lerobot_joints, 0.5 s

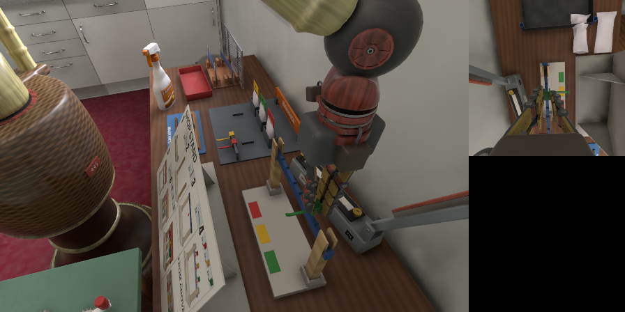R joints 10 46 17 59 0 58 59, 775 -134 877, 0 -1 -100, -93 -36 1, 15. Torso joints 191. Base. Camera 694 -404 1253, -15 69 -71, 99 16 -5
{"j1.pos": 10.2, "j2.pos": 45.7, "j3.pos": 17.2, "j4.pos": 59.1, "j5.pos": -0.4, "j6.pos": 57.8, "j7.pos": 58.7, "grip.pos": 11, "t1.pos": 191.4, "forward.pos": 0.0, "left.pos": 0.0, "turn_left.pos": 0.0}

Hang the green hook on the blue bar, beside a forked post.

{"j1.pos": 9.9, "j2.pos": 47.2, "j3.pos": 17.3, "j4.pos": 58.3, "j5.pos": -1.2, "j6.pos": 57.4, "j7.pos": 59.4, "grip.pos": 0, "t1.pos": 191.4, "forward.pos": 0.0, "left.pos": 0.1, "turn_left.pos": 0.0}
